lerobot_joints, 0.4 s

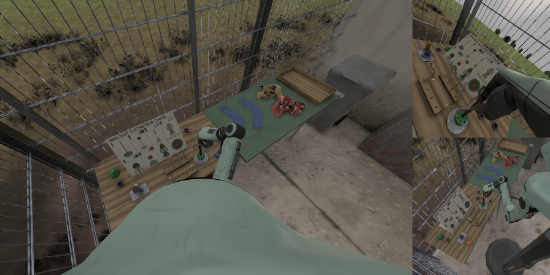R joints 24 10 104 44 -100 -63, 548 -44 228, 5 11 -99, 59 80 12, 0, tips 19 49 148, 22 66 150, 8 54 76, -14 51 68. Torso joints 831. Base. Camera 100 -8 979, 56 -6 -83, -10 -99 0
{"j1.pos": 24.0, "j2.pos": 10.4, "j3.pos": 104.5, "j4.pos": 43.6, "j5.pos": -100.5, "j6.pos": -63.1, "grip.pos": 0, "thumb_x.pos": 19.2, "thumb_y.pos": 48.8, "thumb_z.pos": 148.0, "index_x.pos": 21.9, "index_y.pos": 66.1, "index_z.pos": 150.2, "middle_x.pos": 8.1, "middle_y.pos": 54.1, "middle_z.pos": 76.3, "ring_x.pos": -13.8, "ring_y.pos": 51.0, "ring_z.pos": 67.7, "t1.pos": 830.6, "forward.pos": 0.0, "left.pos": 0.0, "turn_left.pos": 0.0}

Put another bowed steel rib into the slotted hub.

{"j1.pos": 22.5, "j2.pos": 14.9, "j3.pos": 91.7, "j4.pos": 39.1, "j5.pos": -87.4, "j6.pos": -61.3, "grip.pos": 0, "thumb_x.pos": 21.4, "thumb_y.pos": 63.1, "thumb_z.pos": 142.9, "index_x.pos": 24.7, "index_y.pos": 52.6, "index_z.pos": 144.9, "middle_x.pos": 8.0, "middle_y.pos": 54.0, "middle_z.pos": 76.2, "ring_x.pos": -13.8, "ring_y.pos": 51.0, "ring_z.pos": 67.6, "t1.pos": 830.6, "forward.pos": 0.0, "left.pos": 0.0, "turn_left.pos": 0.0}
